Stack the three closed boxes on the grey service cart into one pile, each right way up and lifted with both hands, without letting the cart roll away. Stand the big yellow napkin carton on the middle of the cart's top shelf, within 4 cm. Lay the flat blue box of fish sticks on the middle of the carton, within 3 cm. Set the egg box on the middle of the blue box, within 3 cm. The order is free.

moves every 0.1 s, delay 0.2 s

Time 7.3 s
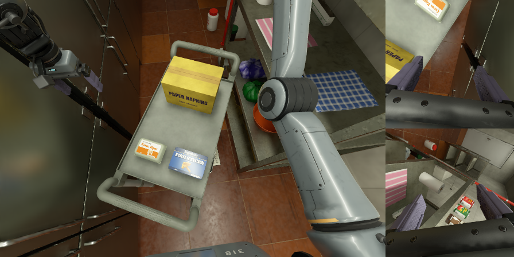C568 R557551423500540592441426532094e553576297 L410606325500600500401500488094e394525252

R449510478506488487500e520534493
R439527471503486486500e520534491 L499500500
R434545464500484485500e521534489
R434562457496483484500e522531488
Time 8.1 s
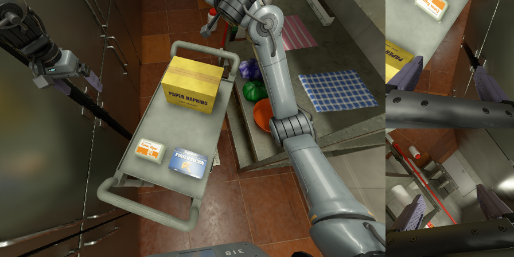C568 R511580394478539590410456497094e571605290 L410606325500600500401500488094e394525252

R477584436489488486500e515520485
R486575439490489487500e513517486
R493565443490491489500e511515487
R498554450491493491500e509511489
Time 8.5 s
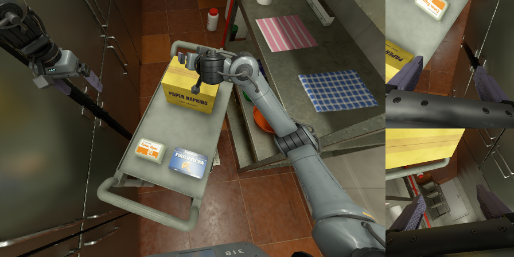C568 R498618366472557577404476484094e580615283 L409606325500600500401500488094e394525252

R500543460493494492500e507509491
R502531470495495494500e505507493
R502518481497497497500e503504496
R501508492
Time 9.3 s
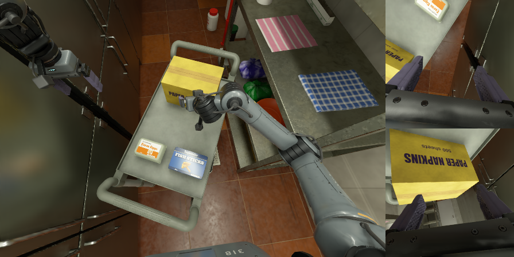C568 R498643342474570566404488474094e586621277 L410606325500600500401500488094e394525252

B499502496
B498507484
B496514468
B495521454
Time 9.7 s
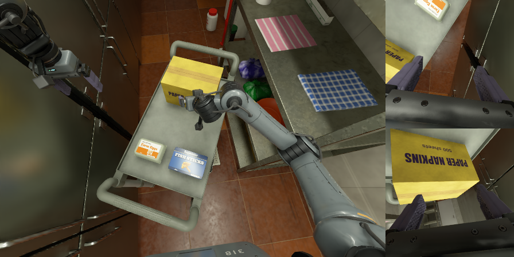C568 R498643342474571566404488475094e585621277 L410606325500600500401500488094e394525252

B494526443
B493530435
B492532432
B492531432
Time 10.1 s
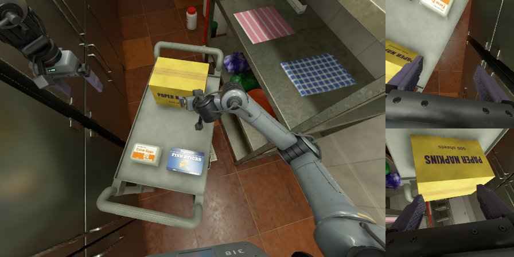C568 R498643342474571566404488475094e585621279 L410606325500600500401500488094e394525250

B493529435
B494526443
B495521455
B497514469
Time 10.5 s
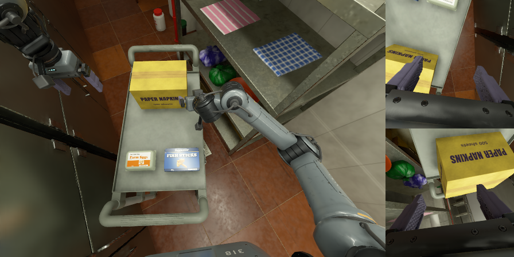C568 R498643342474571566404488475094e585621279 L410606325500600500401500488094e394525251

B498507484
hold
hold
hold
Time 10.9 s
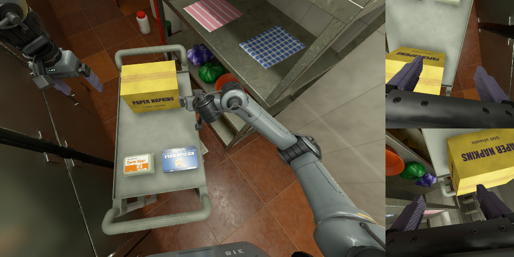C568 R498643342474571566404488475094e585621277 L410606325500600500401500488094e394525252

hold
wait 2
L501501501500501500500
L504502502500502500500
L508503503501504499500
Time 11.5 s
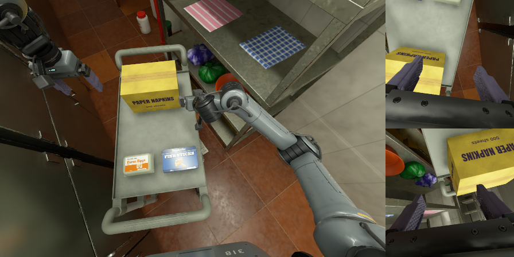C568 R498643342474571566404488475094e585621277 L410606325500600500401500488094e394525252

L512505505501507499500e499508505
L516507507501509498500e500511508
L521509509502511498500e501512509
L524510510503512497500e501513510
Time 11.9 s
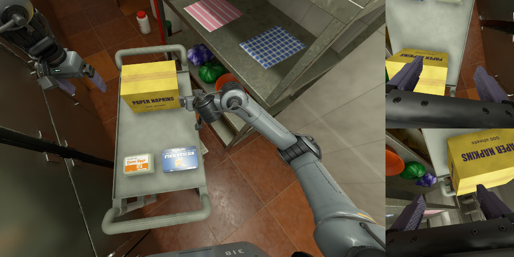C568 R498643342474571566404488475094e585621277 L413607326501600501400501494094e394527254

L528511510503514496500e501516511
L531511511503516496500e501519512
L534512511504517496500e502522513
L536512511505517495500e501524512
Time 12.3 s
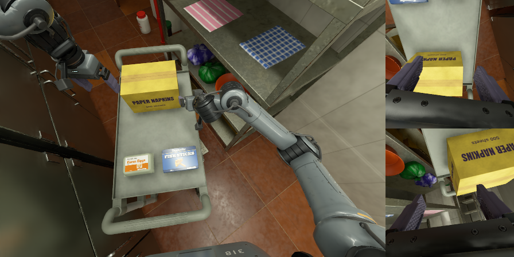C568 R498643342474571566404488475094e585621277 L423612330506600504401506513094e395533258

L537512511506518494500e501526512
L538511511507518493500e501528512
L539510511507518492500e501531511
L538508511508518491500e501535510
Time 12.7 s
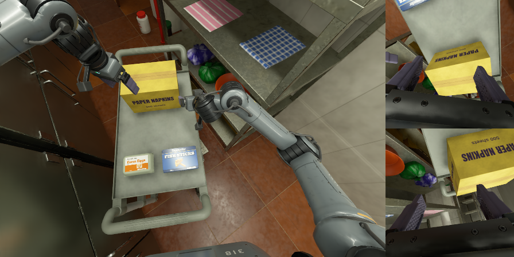C568 R498643342474571566404488475094e585621277 L439617335515599508409510540094e396543264

L536507511509517491500e501536508
L532506510510515491500e502535506
L528505511510514491500e499538505
L523504511511512491500e500540502
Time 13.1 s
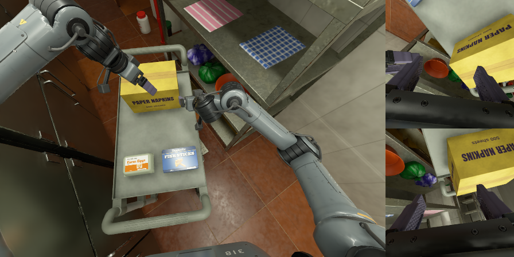C568 R498643342474571566404488475094e585621277 L456621340530594514425515564094e396558269

L518504512511511491500e501541499
L512504512512509492500e501542497
L508505513512506493500e502543494
L505504514511503493500e505542493
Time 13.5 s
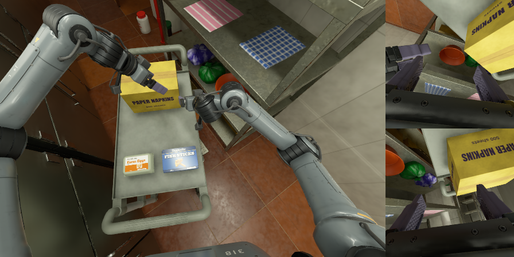C568 R498643342474571566404488475094e585621277 L466623345546587521441512580094e397575270

L505503515511500494500e508541493
L507502515511496495500e511541492
L507500516511492495500e515542491
L505498516509489495500e520541491
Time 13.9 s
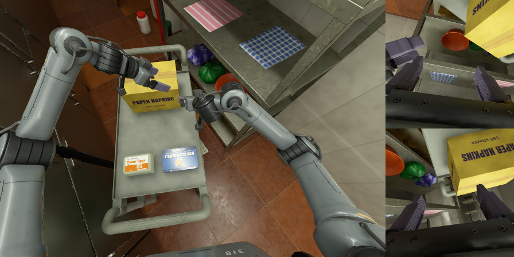C568 R498643342474571566404488475094e585621277 L469625351555577533446503584094e399593267

L500498515507486495500e523539490
L493498514505483495500e524537488
L485502511503480495500e525536486
L477508507500479495500e524534484
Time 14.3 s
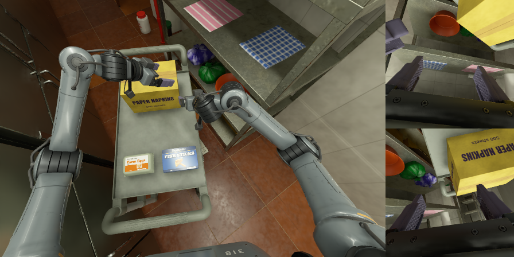C568 R498643342474571566404488475094e585621277 L471624358554567551433496575094e408611263

L470513503498479496500e524531483
L466518499496479496500e523528482
L464523494494480497500e521525481
L463526490493481497500e520522481
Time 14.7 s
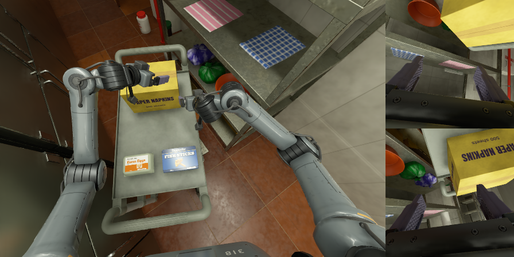C568 R498643342474571566404488475094e585621277 L461627361540564566414501551094e418626257

L464528486493482498500e519520481
L467529484492484498500e516517483
L471527482492486498500e514513485
L474524483492488499500e512511486
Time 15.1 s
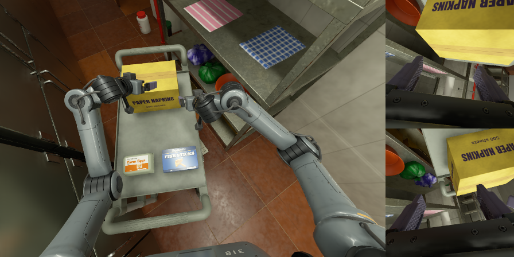C568 R498643342474571566404488475094e585621277 L445639357523569568403510523094e427636248

L479521484493490500500e510509488
L483518486494492500500e508507491
L488513489496494499500e506505493
L493507493498496500500e503503496
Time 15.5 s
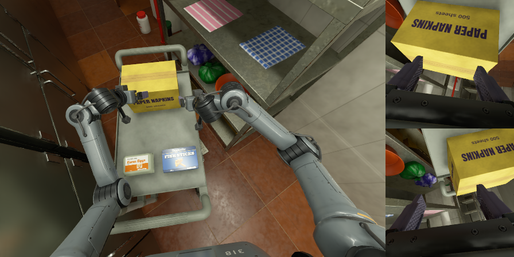C568 R498643342474571566404488475094e585621277 L433650349512576563401513503094e433641242

L497503497e501502498
Le501500500
hold
hold
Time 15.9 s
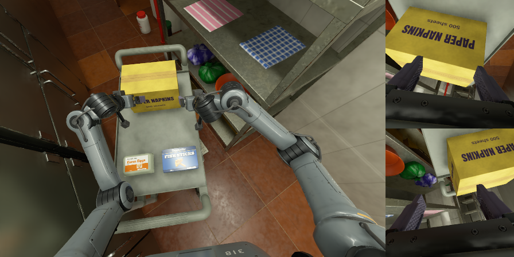C568 R498643342474571566404488475094e585621277 L429654346509579561401514496094e435642240

R501503502 L495502499
R502506505501500500500 L487503499501500500500
R503510508502500501500 L476506497502500500500
R505514512503500501500 L465509495504500500500
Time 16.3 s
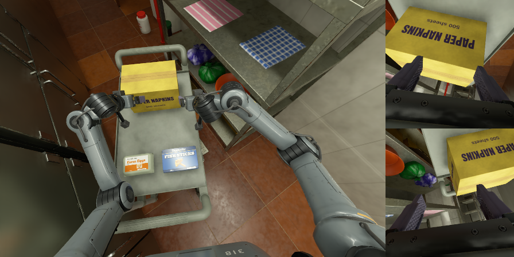C568 R498643342474571566404488475094e585621277 L429654346509579561401514496094e434643240

R507517515504500500500 L456512494505500500500
R507519517505499501500 L451513494505500501500
R507521519505499501500 L450513494505500501500
R508522520504500501500 L452515496505500501500
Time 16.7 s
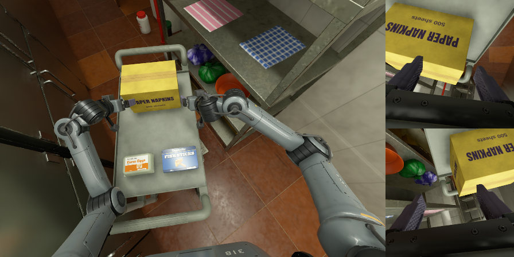C568 R500649347474568569404489474094e592619276 L414658344509576565401514497094e425644234

R505525522504500501500e504493503 L460517502505500501500
R502529524 L469519510504500500500
R499532528502500500500 L481522520502500500500
R494533531 L491523528
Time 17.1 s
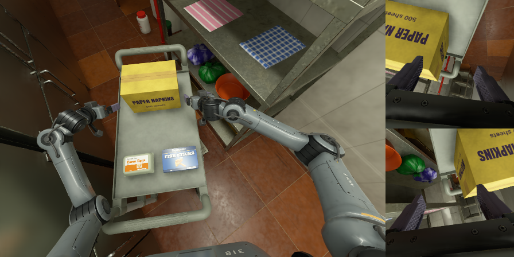C568 R502659356472563573404489473094e597616276 L394664343508571570401513498094e415644228

R492528535 L497520535
R492522538e467499512 L498516540
R490514542e463494513 L498510544
R489508543e457492514 L499506545
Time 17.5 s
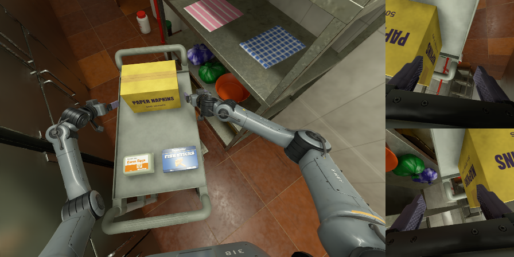C568 R501673370472562574404490473094e588617279 L388674354508570571401513499094e411639234

R488505540e454490512 L501504543
R488504534e452488510 L504503537
R487502524 L507501528
R486501514 L510500519
